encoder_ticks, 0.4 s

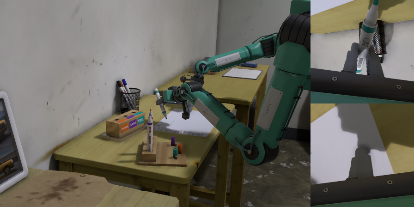R joints 68 30 -91 78 -87 56 -138, 648 -80 16, 0 43 -90, 0 -90 -43, 0. L joints 10 3 -14 105 4 -51 -12, 677 124 88, 87 -22 -45, 34 92 21, 15. Torso joints 714. Camera -248 1451 550, 56 -78 -28, -81 -59 2
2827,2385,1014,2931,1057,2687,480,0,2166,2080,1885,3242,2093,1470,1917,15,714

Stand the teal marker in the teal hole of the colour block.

2825,2383,1013,2928,1056,2686,479,0,2248,2292,1732,3311,2051,1409,1664,0,714
